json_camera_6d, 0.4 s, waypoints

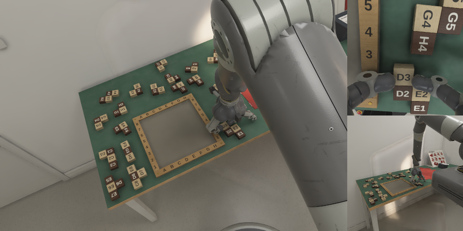R 206 42 858, 14 54 83, 88 -46 15, 22, tips 0 -26 158, 30 113 166, 0 19 160, -30 113 166. Base. Camera 775, -12 -55 -83
{"arm": {"position": [0.206, 0.042, 0.858], "rotation": [-0.462, -0.709, 0.533, 0.877, -0.457, 0.151], "gripper": 0.022, "thumb": [0.000, -0.026, 0.158], "index": [0.030, 0.113, 0.166], "middle": [0.000, 0.019, 0.160], "ring": [-0.030, 0.113, 0.166]}, "base": [0.000, 0.000, 0.000]}

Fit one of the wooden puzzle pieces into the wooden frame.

{"arm": {"position": [0.202, 0.027, 0.834], "rotation": [-0.462, -0.709, 0.533, 0.876, -0.458, 0.150], "gripper": 0.007, "thumb": [0.000, -0.019, 0.155], "index": [0.030, 0.100, 0.174], "middle": [0.000, 0.007, 0.155], "ring": [-0.030, 0.100, 0.174]}, "base": [0.000, 0.000, 0.000]}
